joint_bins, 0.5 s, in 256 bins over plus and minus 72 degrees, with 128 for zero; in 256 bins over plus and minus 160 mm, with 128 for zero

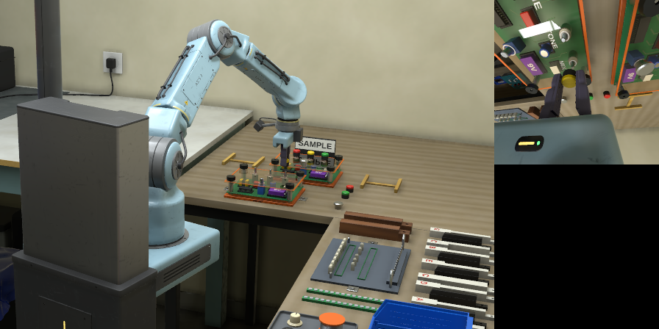R joints -16 53 -30 81 12 63 37, 664 -15 95, 0 0 -100, 97 24 0, 20. Torso joints 579. Base. Camera -1336 -1071 775, 82 49 -30, 52 -85 4

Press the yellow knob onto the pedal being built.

122 129 128 131 131 124 134 0 128 128 128 128
